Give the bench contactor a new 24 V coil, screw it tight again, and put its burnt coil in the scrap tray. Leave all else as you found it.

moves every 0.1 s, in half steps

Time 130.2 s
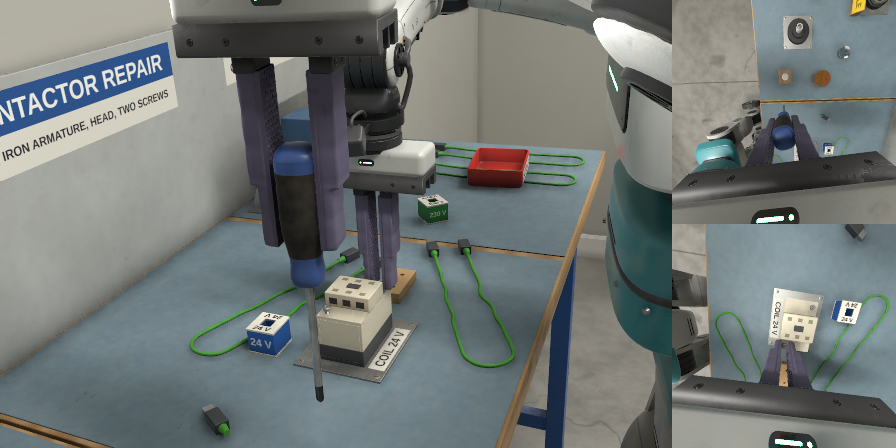C524 R509603438500600500409500541008e537522507 L495551359500600500404500530029e536506299

hold
hold
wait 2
R501482502
R502464508
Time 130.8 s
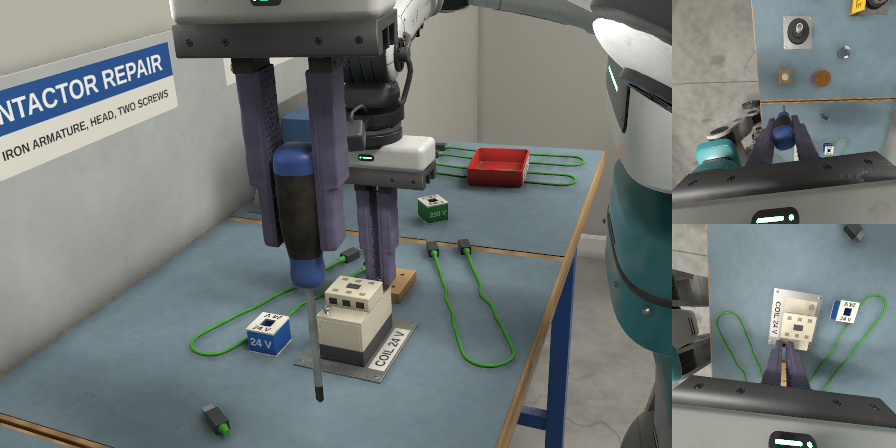C524 R509601439500600500409500541008e538522507 L495551359500600500404500530029e536506299

R509468537
R520484571
R527494594
R529502602
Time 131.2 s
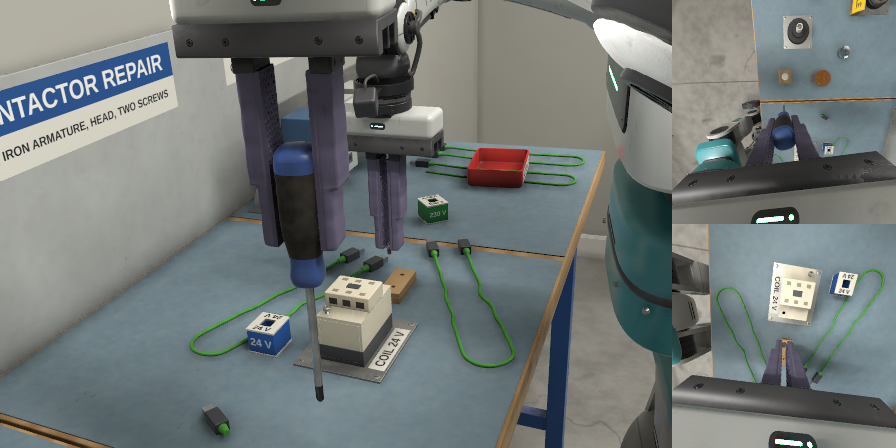C524 R513597455499600499409500541008e546520519 L495551359500600500405500530029e536506299

R527520594
R521540575e545516551
R511556543
R503562516
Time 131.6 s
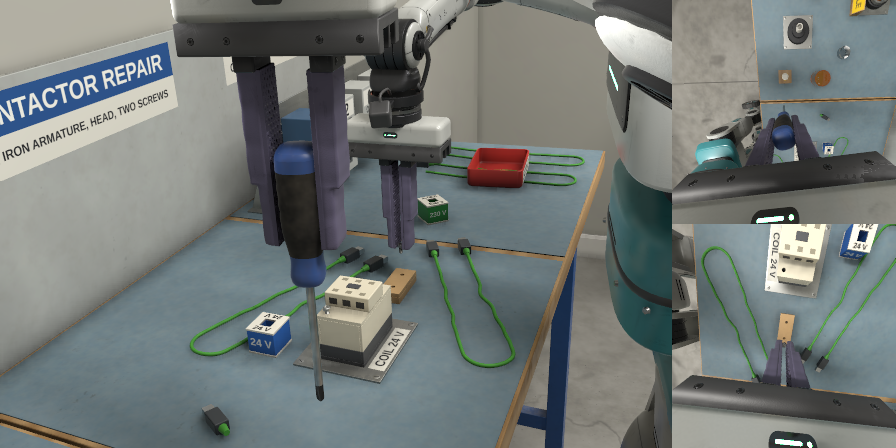C524 R517607468500600500409500541008e555524531 L495551359500600500404500530029e536506299

R501550502
R499532498
R502520499
R500512500
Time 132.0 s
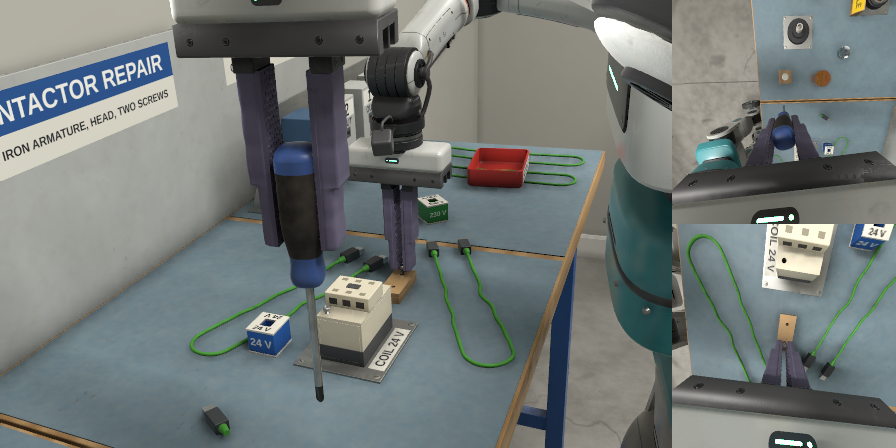C524 R517614468500600500409500541008e554528531 L495551359500600500404500530029e536506299

R499506498
hold
R500500500
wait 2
R500502500
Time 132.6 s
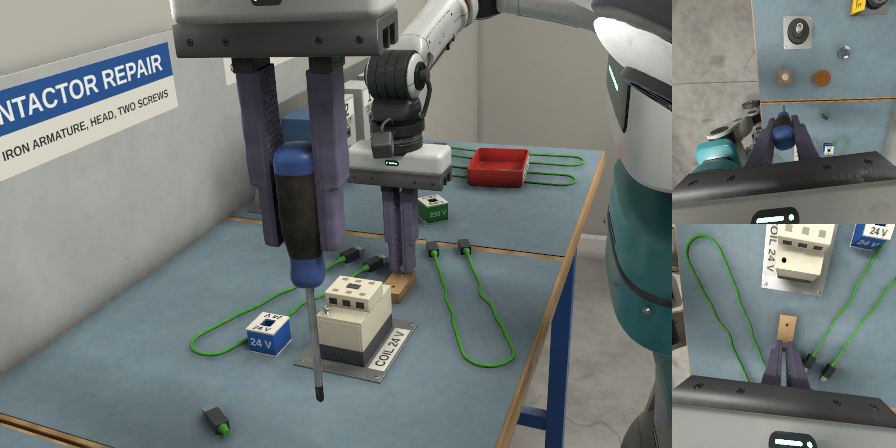C524 R517614468500600500409500541008e554528531 L495551359500600500404500530029e536506299

R500506500500500500513
hold
hold
hold
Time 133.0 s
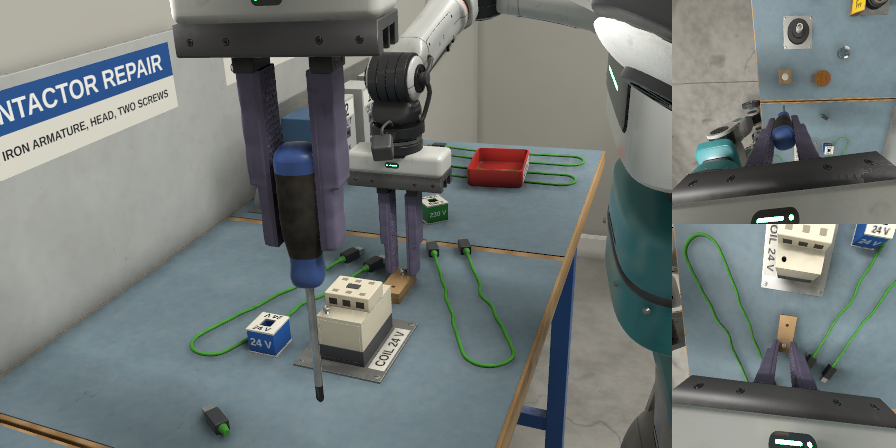C524 R517615468500600500409500541021e554529531 L495551359500600500404500530029e536506299

hold
hold
R500496500
R500474500
R499448498
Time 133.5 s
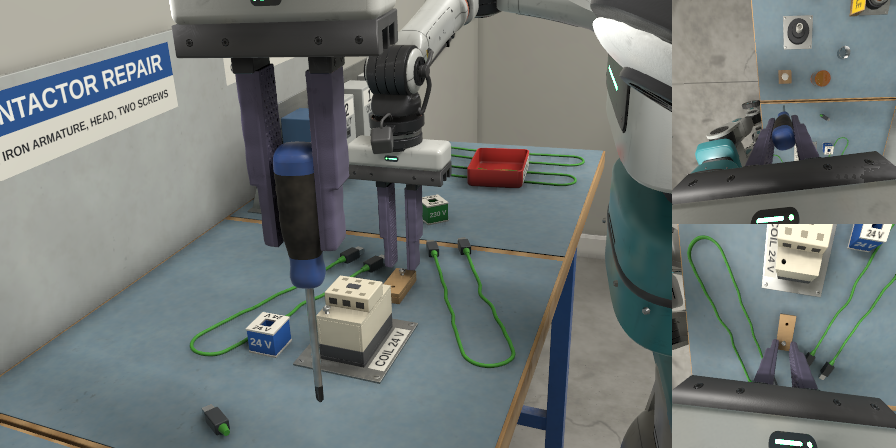C524 R517611468500600500409500541021e554528531 L495551359500600500404500530029e536506299

R495426489
R487416477
R471436446e464460452
R453468416
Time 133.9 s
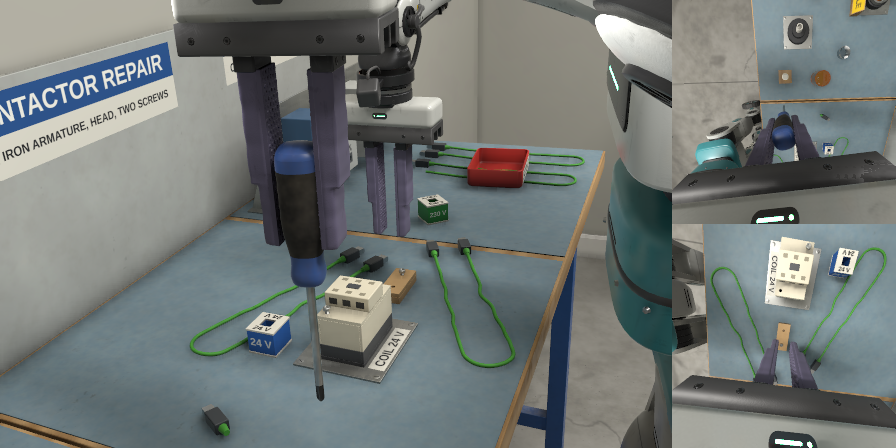C524 R512596460500600500409500541021e551520526 L495551359500600500404500530029e536506299

R444488400
R441498397
R444500398
R445502402
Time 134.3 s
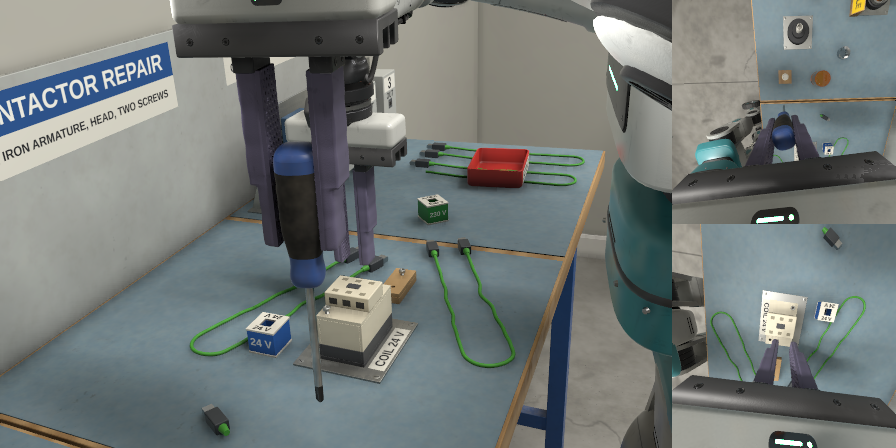C524 R500595437501600500409501541021e537520505 L495551359500600500404500530029e536506299

R453502416
R463504434
R474516458
R485528477
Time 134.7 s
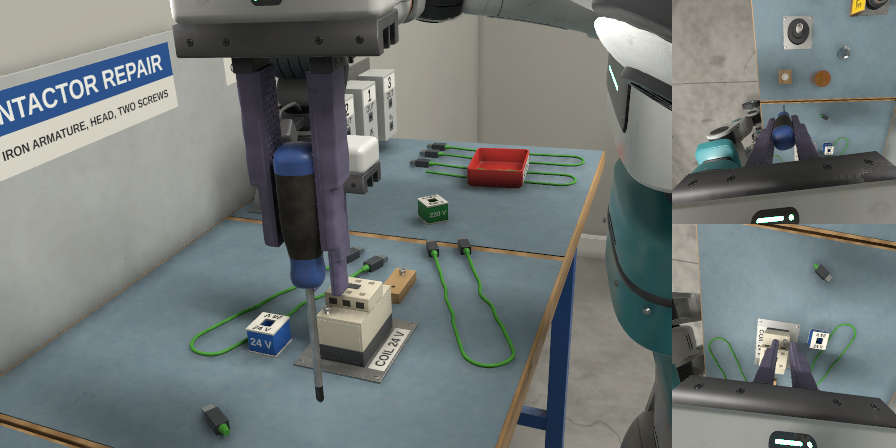C524 R493598424501600500409500541021e532522489 L495551359500600500404500530029e536506299

R493534492
R498532499
R500522500 L500500500
R500510500500500500479
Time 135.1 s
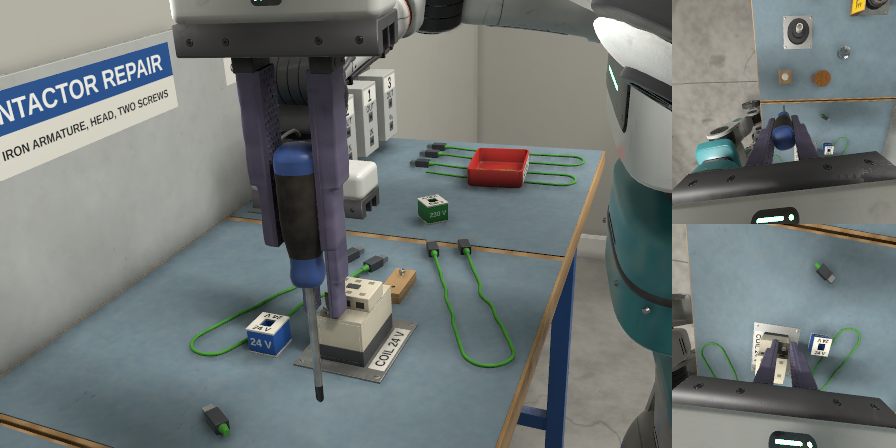C524 R492603424500600500409500541021e531526488 L495551359500600500404500530029e536506299

hold
hold
hold
hold
hold
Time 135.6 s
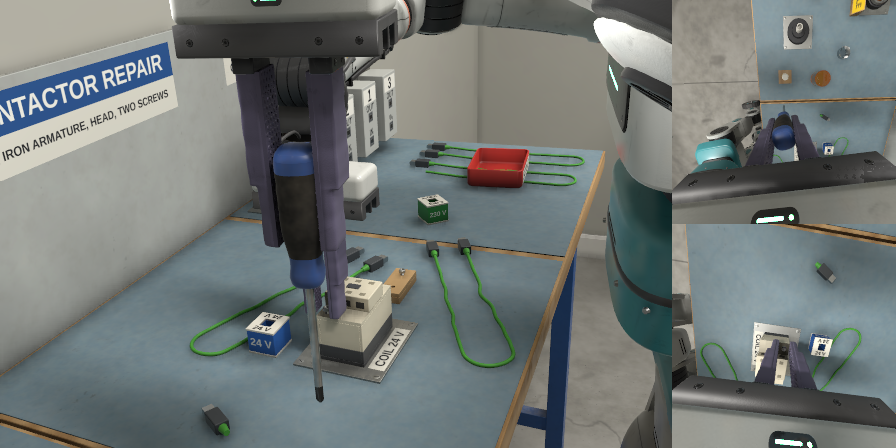C524 R492603424500600500409500541009e531526488 L495551359500600500404500530029e536506299

hold
hold
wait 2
R500480500
R501458502
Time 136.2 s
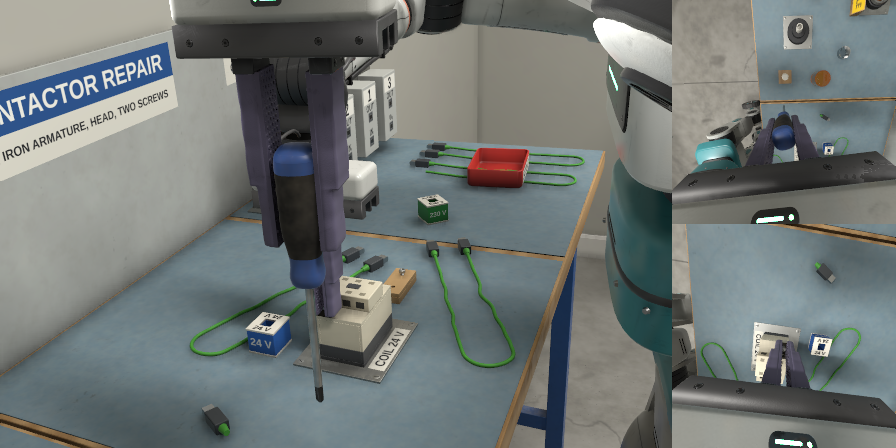C524 R492602424500600500409500541008e531525488 L495551359500600500404500530029e536506299

R509452514
R521458533
R536476564e524474570
R551492591
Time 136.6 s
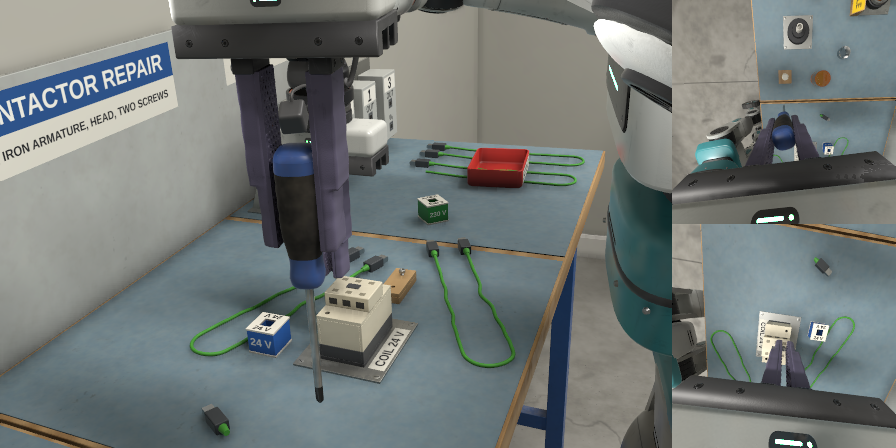C524 R497593431499600500409499541008e534519497 L495551358500600500404500530029e536506299

R561500603
R561506603
R555526592
R544550574
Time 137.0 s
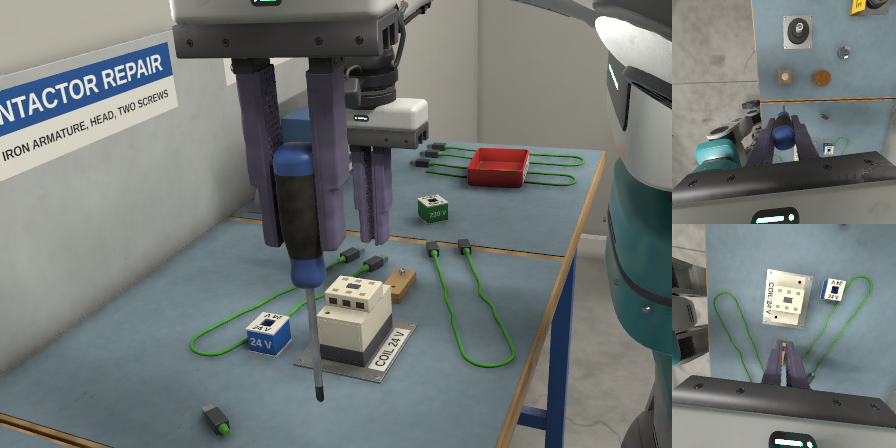C524 R509595453499600499409500541008e545519519 L495551359500600500404500530029e536506299

R526572542
R509580514
R500564500e493522498
R499540498e494512495
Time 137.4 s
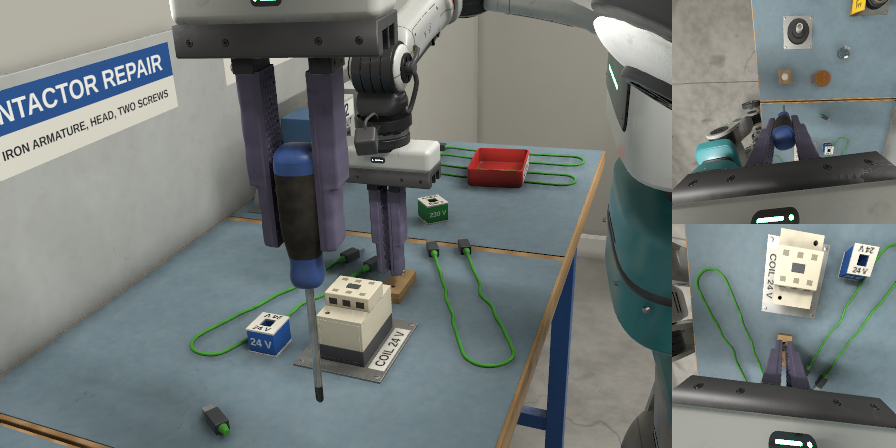C524 R513611458501600500409501541008e547526523 L495551359500600500404500530029e536506299

R500522500
R501514502
hold
R500502500
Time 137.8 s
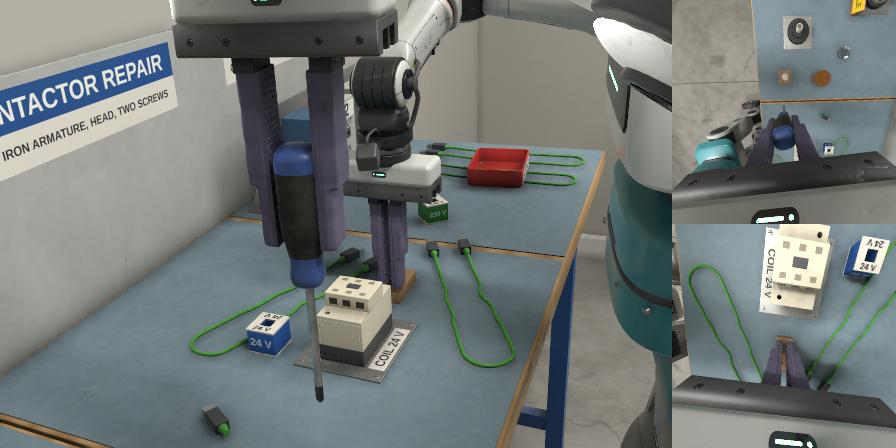C524 R513614458500600500409500541008e546528523 L495551359500600500404500530029e536506299

hold
hold
R500502500
R500504500500500500513
R500504500
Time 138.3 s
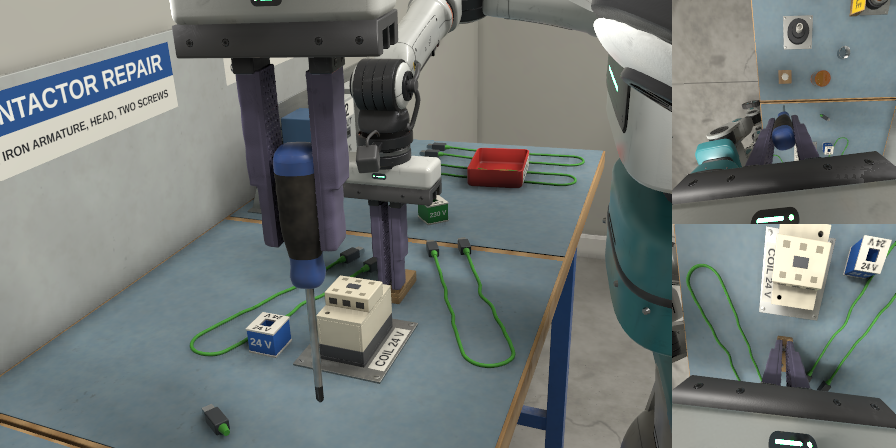C524 R513615458500600500409500541008e546528523 L495551359500600500404500530029e536506299

hold
hold
hold
hold
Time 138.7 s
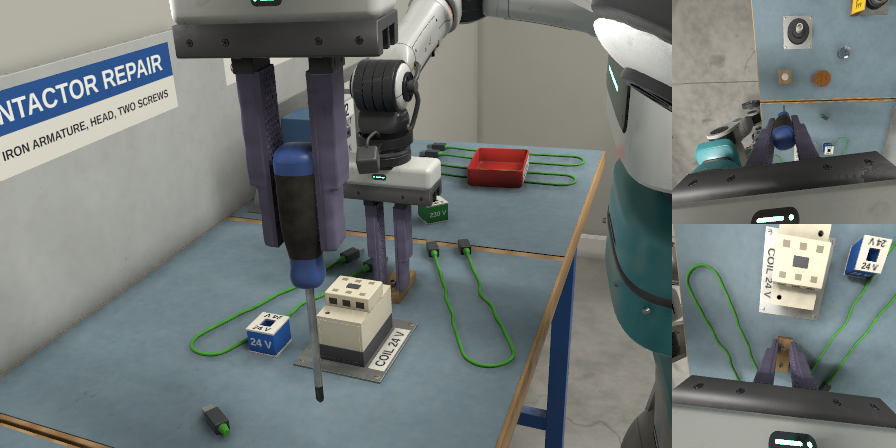C524 R513615458500600500409500541021e546528523 L495551359500600500404500530029e536506299

R500496500500500500540
R500476500500500500540
R499450498500500500540
R498426492500500500523
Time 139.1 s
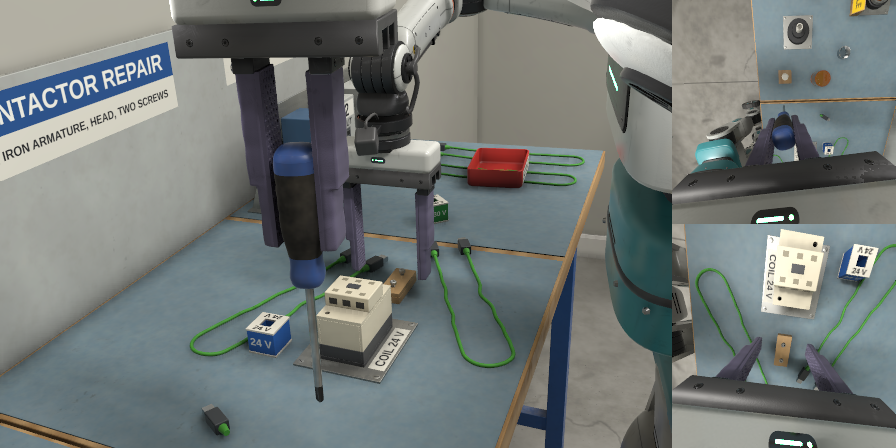C524 R512607458500600500409500541084e547526523 L495551359500600500404500530029e536506299

R492414480
R478440448
R462474416
R454494397
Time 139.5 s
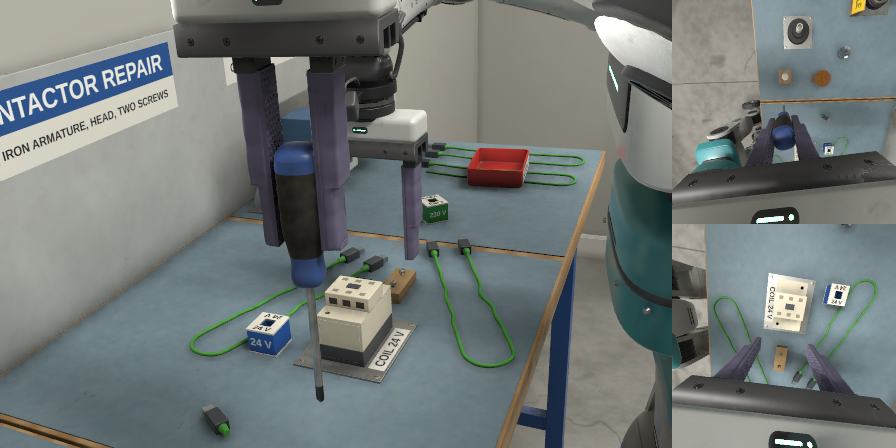C524 R506596445500600500409500541084e542520514 L495551359500600500404500530029e536506299

R454504399e454498403
R470528428e468510428
R483550464
R491552486
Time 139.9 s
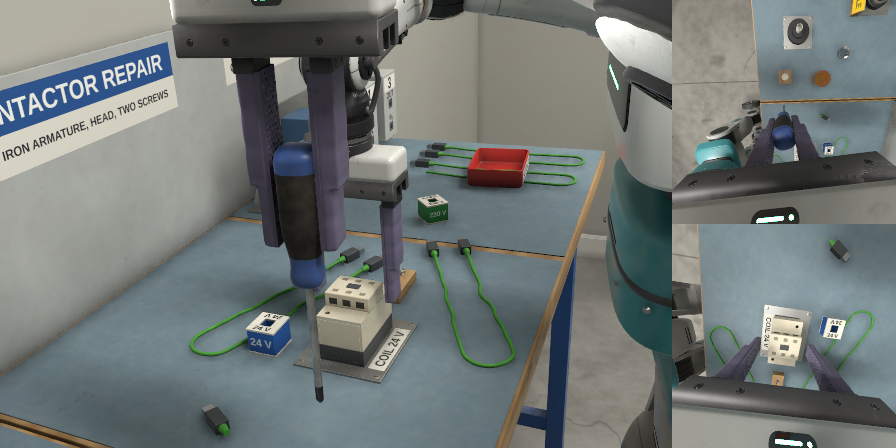C524 R501603431501600500409500541084e534523498 L495551359500600500404500530029e536506299

R497540497499500502460
R500522500498500501460
R501508502500500500460
R500502500500500500460
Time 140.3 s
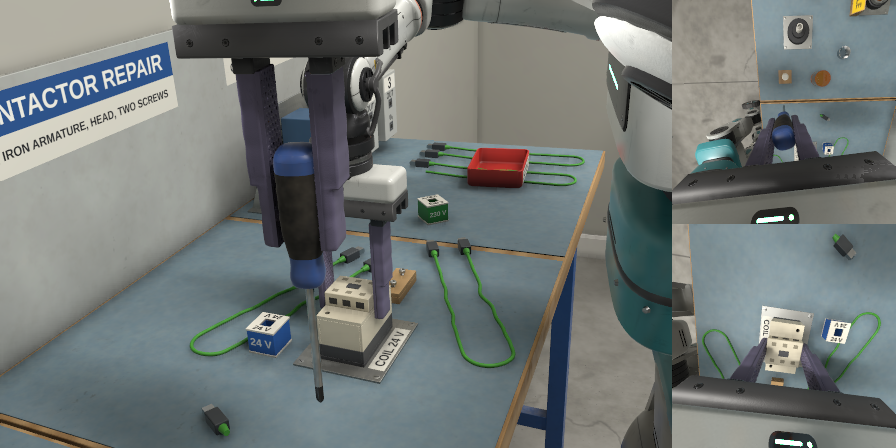C524 R500607431500600500409500541056e533526497 L495551359500600500404500530029e536506299

R500500500500500500460
R500500500500500500490
R500500500500500500490
R500500500500500500490
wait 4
R500478500
R502456499
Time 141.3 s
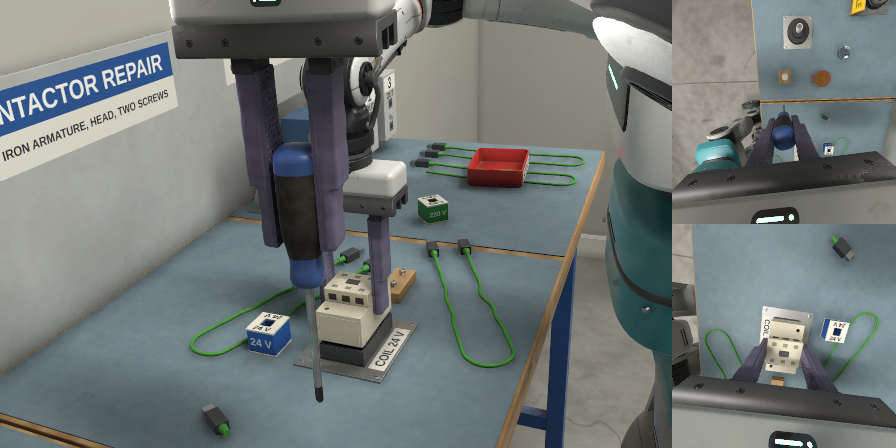C524 R500605431500600500409500541056e533525497 L495551359500600500404500530029e536506299

R510436491
R523430474
R549450443
R566482423
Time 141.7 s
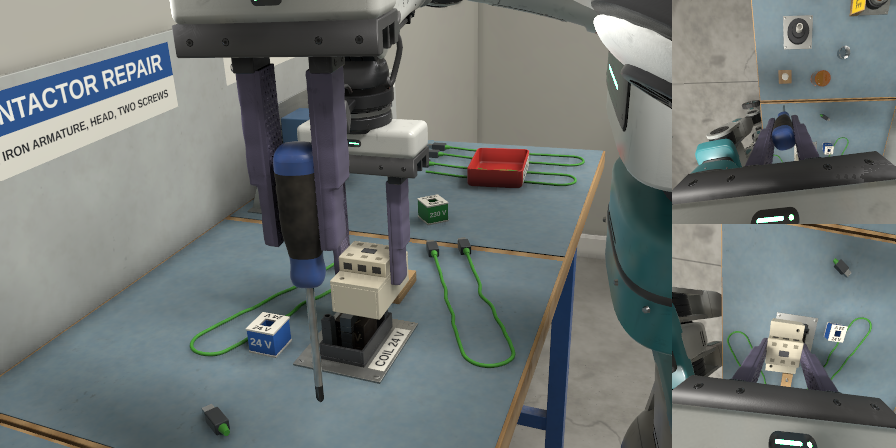C524 R508593423500600500409500541056e534518494 L495551359500600500404500530029e536506299

R576502414
R572512420
R550542445
R528574468
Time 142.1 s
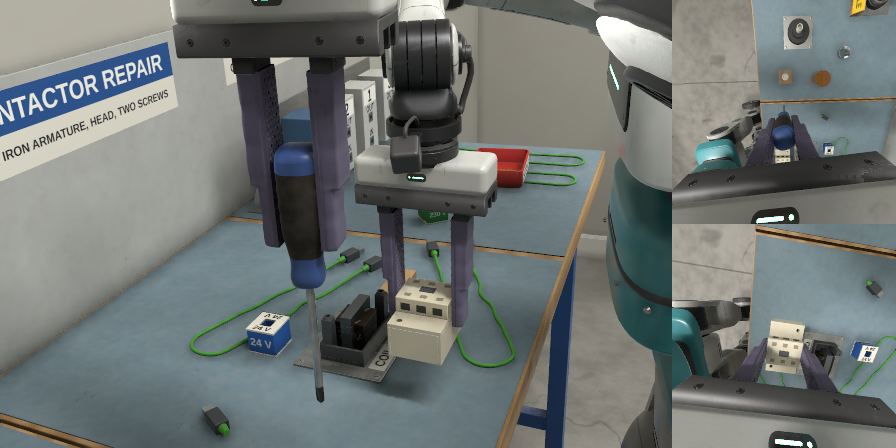C524 R521600408500600501409500541056e531518482 L495551358500600500404500530029e536506299

R511578488
R503562497
R500542500
R498526501
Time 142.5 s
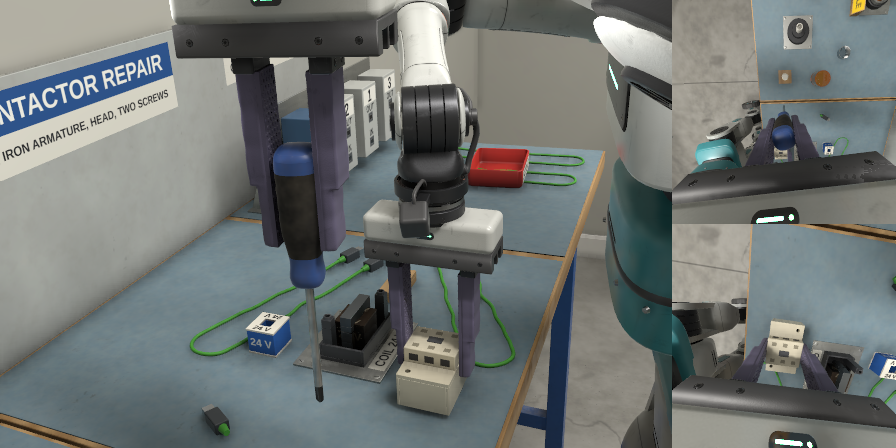C524 R521613407500600500409500541056e530526480 L495551359500600500404500530029e536506299

R499512502
hold
hold
R500500500501500502519
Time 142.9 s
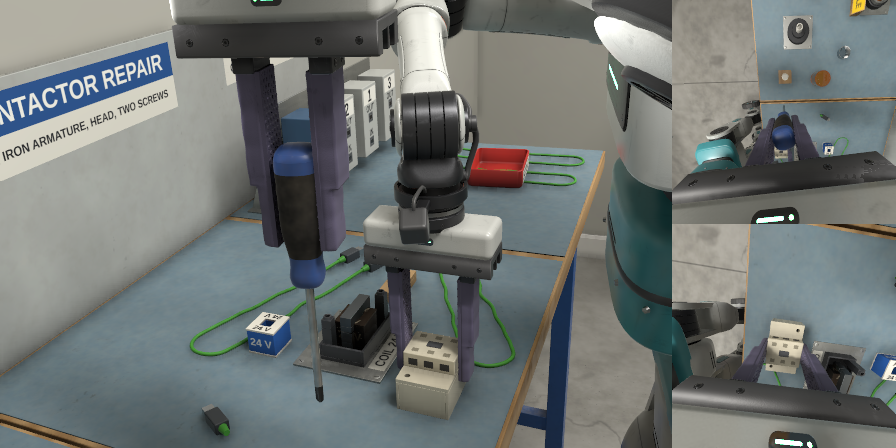C524 R521613407500600500409500541056e530527480 L495551359500600500404500530029e536506299

hold
hold
hold
R500488500
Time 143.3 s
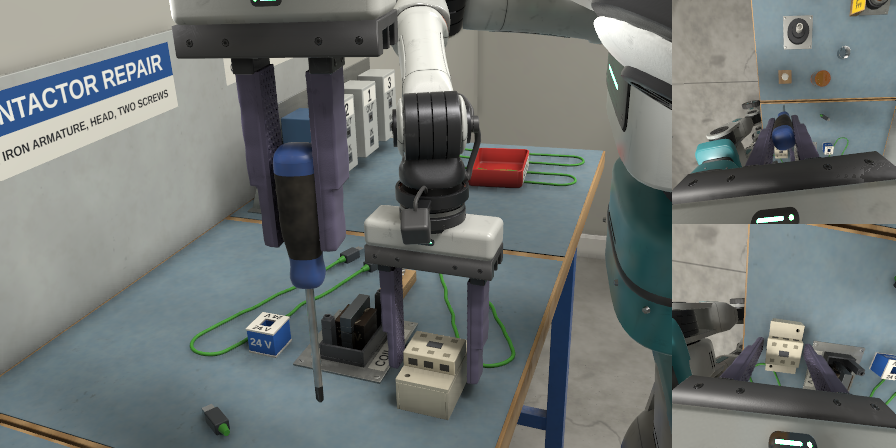C524 R521613407500600500409500541075e530526479 L495551359500600500404500530029e536506299

R500466500
R494444508499500498487e507466508
R483428520
R462438541500500500500
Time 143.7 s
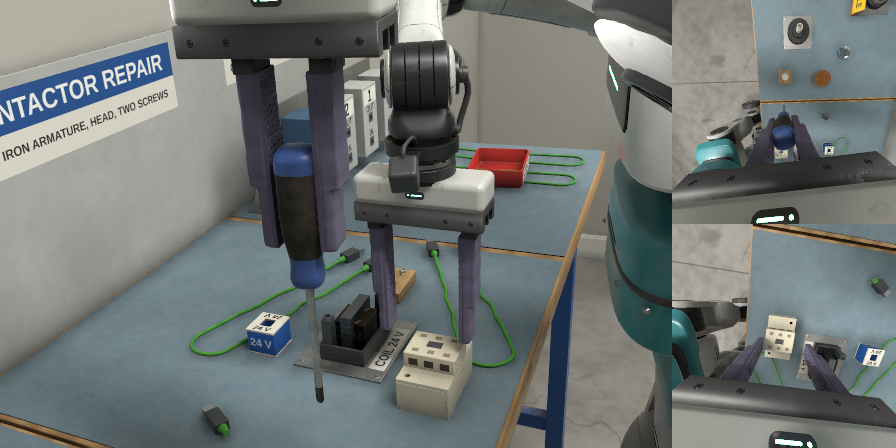C524 R519600410500600500409500541075e531520482 L495551359500600500404500530029e536506299

R439470569
R426496585
R423508589
R439526569
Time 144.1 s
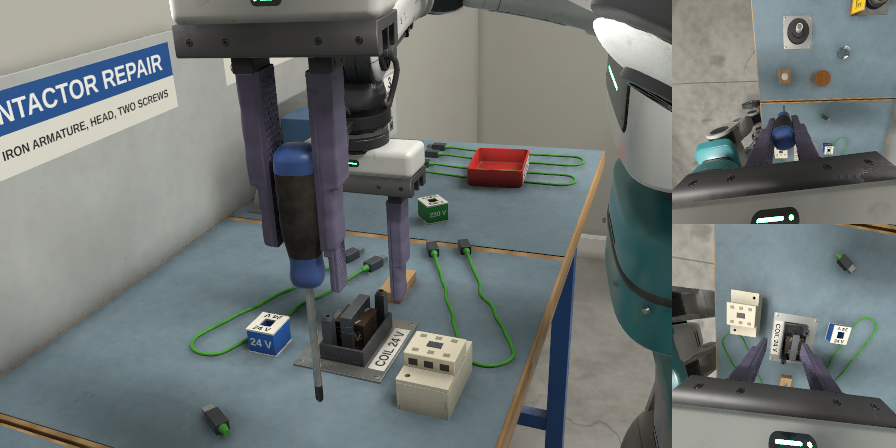C524 R503600428500600500409500541062e533520495 L495551359500600500404500530029e536506299

R467556537
R488566514
R497554503
R500534500501500502460
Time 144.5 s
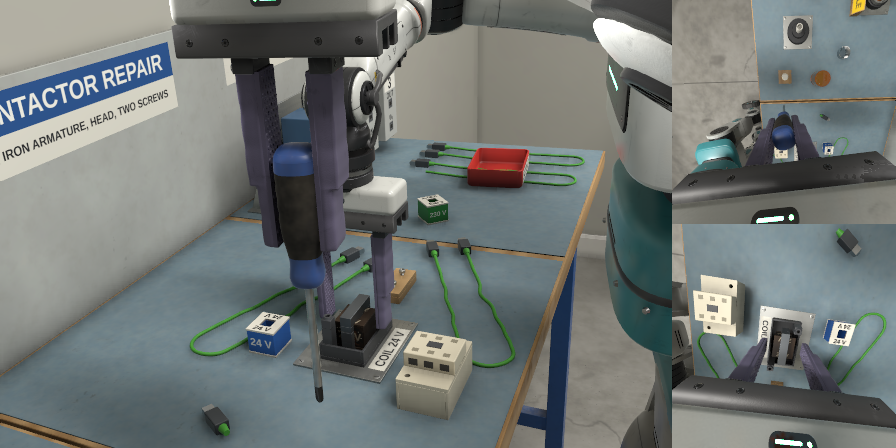C524 R500612431500600500409500541062e533527497 L495551359500600500404500530029e536506299

R501514498501500502460
R501502498500500500460
hold
hold
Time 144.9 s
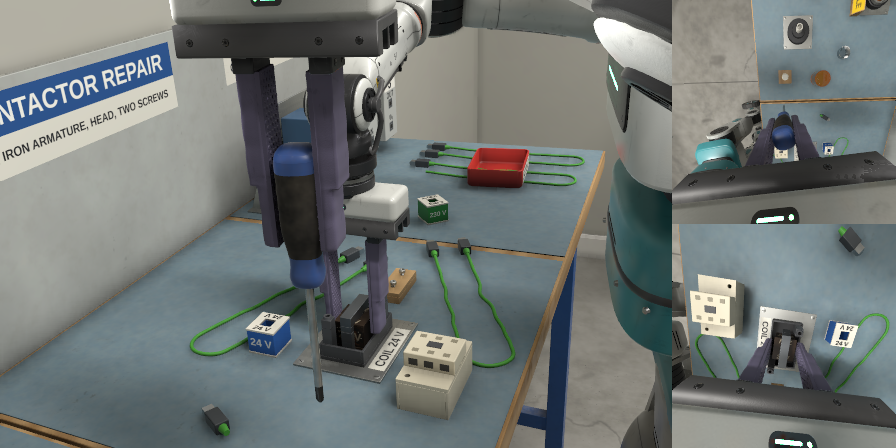C524 R500613431500600500409500541037e533528497 L495551359500600500404500530029e536506299

R501500502500500500460
R500500500500500500490
R500500500500500500490
R500500500500500500490
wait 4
R500476500
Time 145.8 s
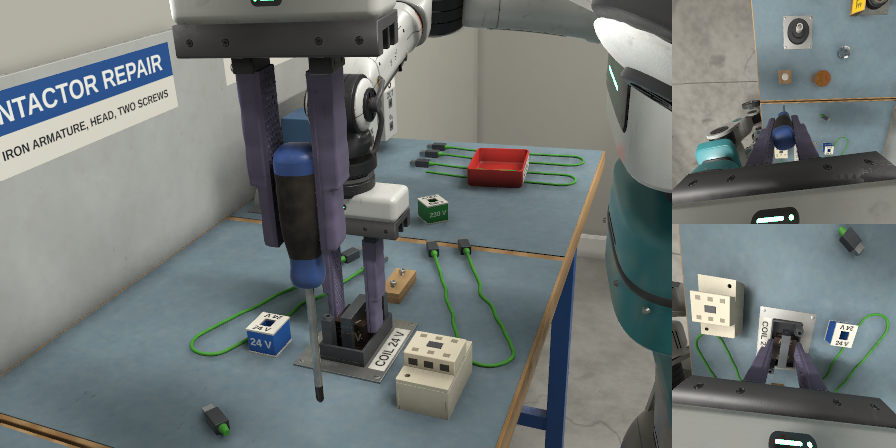C524 R501612431500600500409500541037e533528497 L495551359500600500404500530029e536506299

R501450502
R503428516
R509422535
R516446573
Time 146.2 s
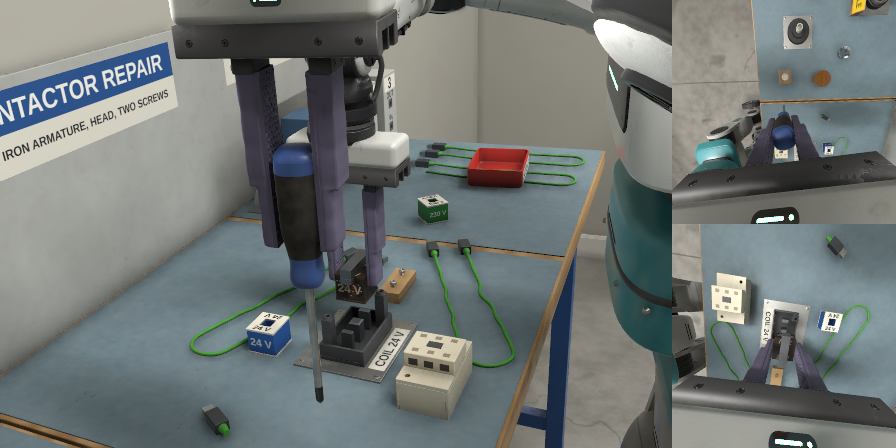C524 R502598437500600500409500541038e535521501 L495551358500600500404500530029e536506299

R524482606
R529498621e558496599
R529500621e567496595
R528500619e574502590
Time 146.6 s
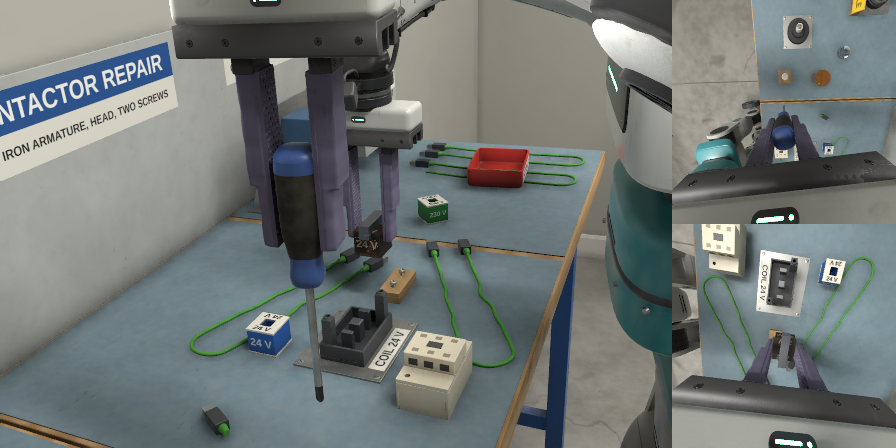C524 R508597463500600499409500541037e548520522 L495551359500600500404500530029e536506299

R527500621e578510583
R527498621e581510573
R528504617e579512561
R523526595e567520548
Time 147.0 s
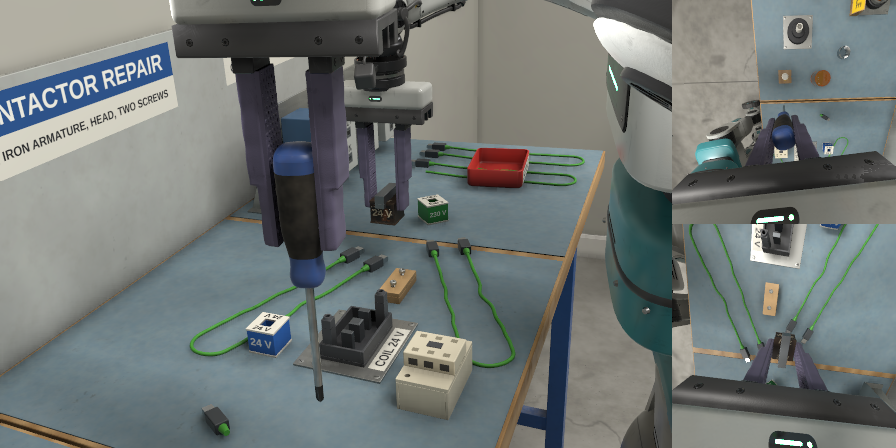C524 R514598488500600500409500541037e566522539 L495551359500600500404500530029e536506299

R517552570e548528533
R509566537e519528515
R502566512e496526501
R498550501e494518500
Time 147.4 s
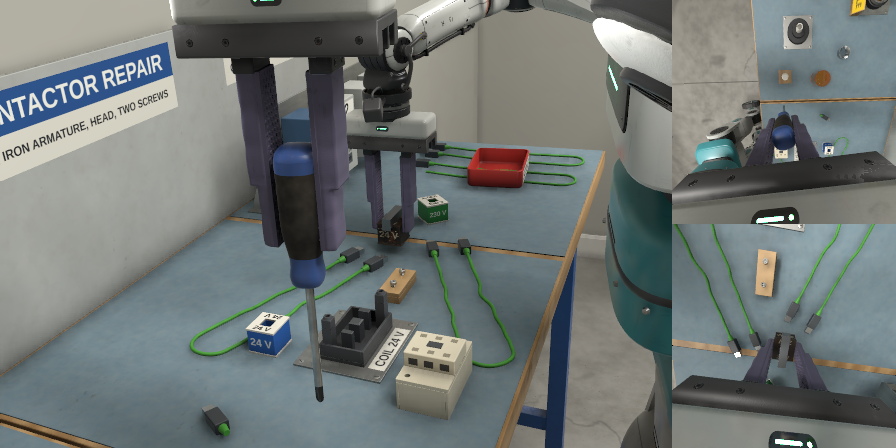C524 R516612495500600500409500541037e572528543 L495551359500600500404500530029e536506299

R501530498
R502512499
R500502500
hold
R500500500
